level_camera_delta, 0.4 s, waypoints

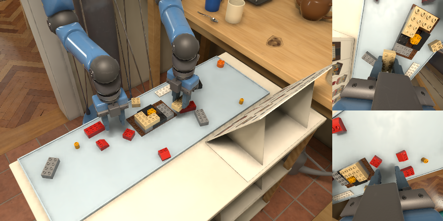R -149 723 601, 1 100 0, -90 1 -43, 41. L 69 709 691, 0 100 0, -77 0 64, 30. Base. Camera 804, 2 74 67, 100 -3 0

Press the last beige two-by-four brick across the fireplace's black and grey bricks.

R404501431499533501500 L447510491500521501470 B500500500
